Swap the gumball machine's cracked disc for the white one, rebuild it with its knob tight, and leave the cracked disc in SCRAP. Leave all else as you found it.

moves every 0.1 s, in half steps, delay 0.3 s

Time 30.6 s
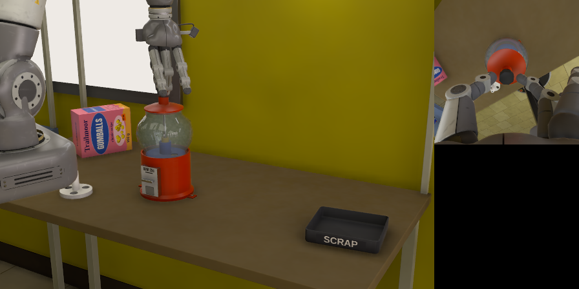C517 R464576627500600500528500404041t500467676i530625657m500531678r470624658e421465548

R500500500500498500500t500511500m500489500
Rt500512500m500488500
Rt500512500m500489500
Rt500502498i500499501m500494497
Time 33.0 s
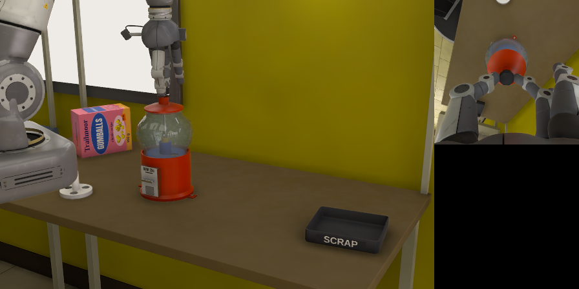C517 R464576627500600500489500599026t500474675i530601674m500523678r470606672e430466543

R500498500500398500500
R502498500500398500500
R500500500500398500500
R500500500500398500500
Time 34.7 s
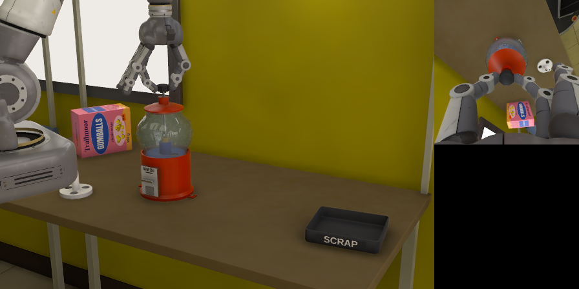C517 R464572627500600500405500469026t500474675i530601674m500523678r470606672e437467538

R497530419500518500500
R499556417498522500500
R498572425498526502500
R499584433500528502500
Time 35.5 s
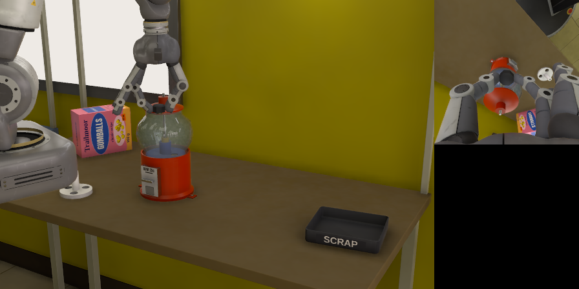C517 R463588598500600500400500497026t500474675i530601674m500523678r470606672e426461528

R498598455498528498500
R498600457500528498500
R499598462500524500500
R500592470500520500500
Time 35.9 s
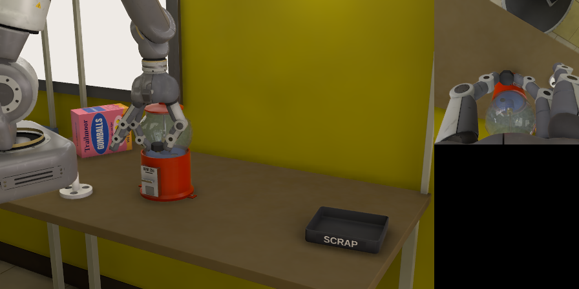C517 R463609587500600499402500521026t500474675i530601674m500523678r470606672e436465532

R499584476500516498500
R498568484500510498500
R499554492
R501540496500502498500
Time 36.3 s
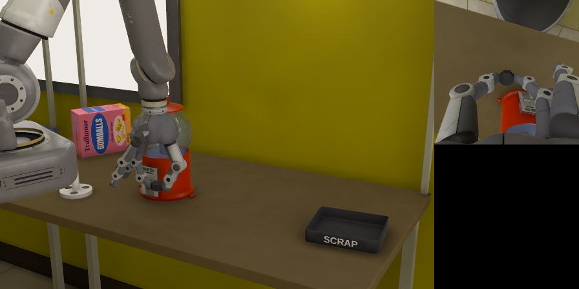C517 R463631580500600499407500538026t500474675i530601674m500523678r470606672e448473542

R500528500
R500520500
R500516500
R500508500
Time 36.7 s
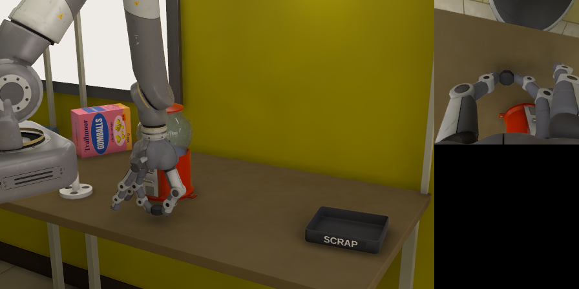C517 R462642578500600500409500541026t500474675i530601674m500523678r470606672e451479551

R500502500
hold
hold
R500504500
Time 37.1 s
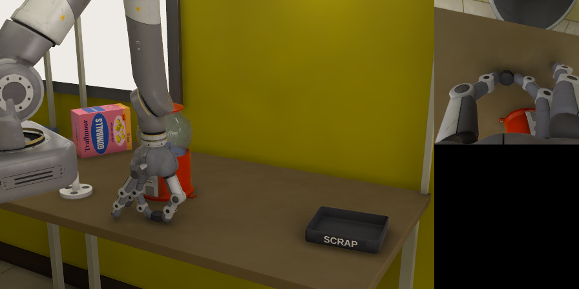C517 R462645578501600500409501541025t500474675i530601674m500523678r470606672e451480553

R500506500
R500510500
R500500500
hold
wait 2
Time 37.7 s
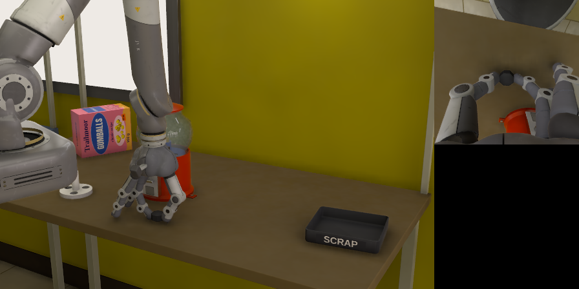C517 R462644578501600500409501541025t500474675i530601674m500523677r470606672e451480553

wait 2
Rt500516494m500474490r500501499
R500500500500498500500t500506498m500490497r500501500
Rt500499500m500501500r500501500
Rt500498500m500502500
R500502500500502502500t500497500m500502500
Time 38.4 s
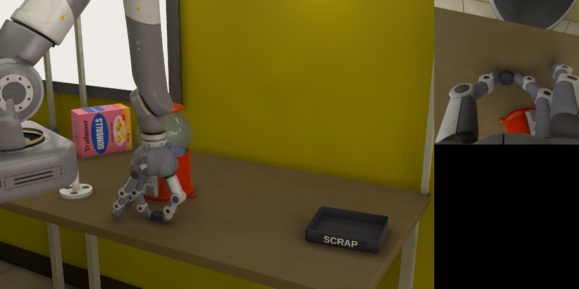C517 R462644578501600500409501541026t500474675i530601674m500523678r470605673e451480553

R500498500t500496500m500503500
R500484500t500491500i500511493m500509500r500509494
R500466500t500493500i500517489r500512492
R498448502i500518487r500509493
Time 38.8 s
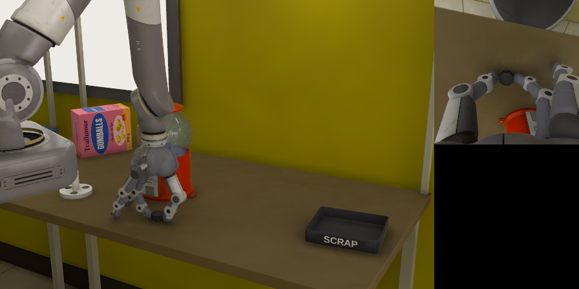C517 R462644578500600499409500541032t500471675i530601674m500526678r470605672e452480552

R495434503500502500500i500512491m500502500r500511491
R492420511500506500500r500510492
R489410519500508500500i500509492r500508493
R487404522500508500500i500505496r500504496
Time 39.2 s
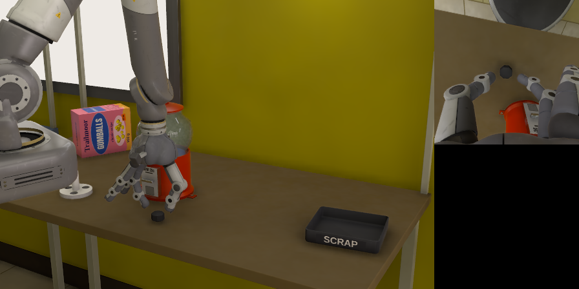C517 R462633578500600500409500542047t500464676i530617664m500534678r470616664e447473543

R486402528500510502500i500505496r500502498
R487402533500512502500i500503497
R491404537500512502500
R492406543500514502500i500502498
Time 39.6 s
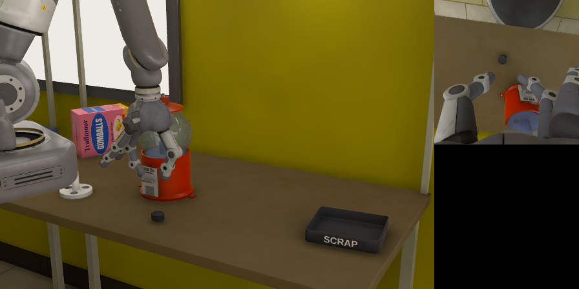C517 R459612583501600500412501548047t500464676i530623659m500534678r470624658e432463531

R493408548500514502500i500504497
R497410554500514502500
R500414561500514500500i500502498
R505420567500514500500
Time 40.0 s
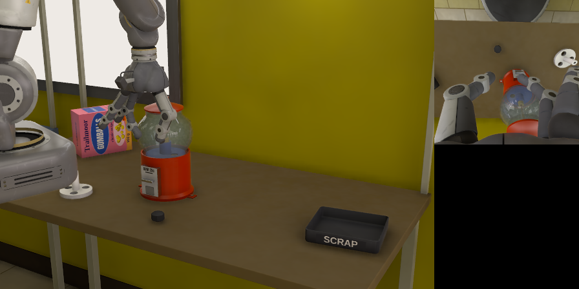C517 R457592592500600500417500556047t500464676i530623659m500534678r470625657e418459527

R510428574500514502500
R515442581500512502500
R520458588500510500500
R523482582500508500500
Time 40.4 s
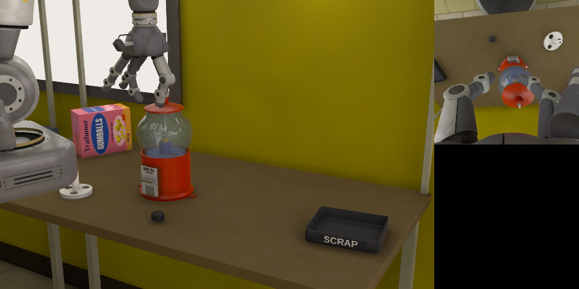C517 R458574606500600500424500564047t500464676i530625657m500534678r470625657e418459528

R523502570500506500500
R518522547502504500500
R510534528
R505544511
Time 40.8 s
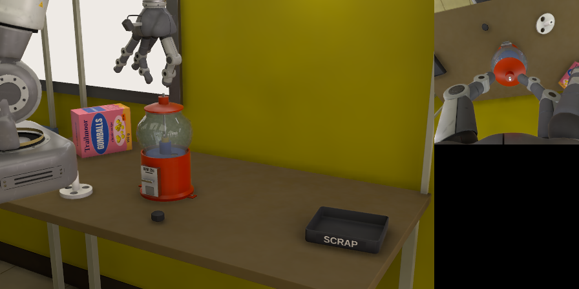C517 R462569623500600499428501569047t500464676i530625657m500534678r470625657e430464537

R502548502
R500542500
R500528500
R500514500
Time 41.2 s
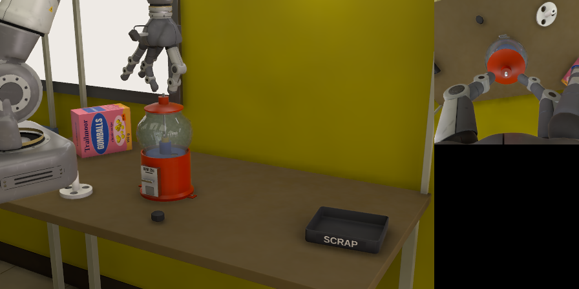C517 R464578627500600500428500570047t500464676i530625657m500534678r470625657e436467542

hold
hold
hold
Rt500504500m500496500
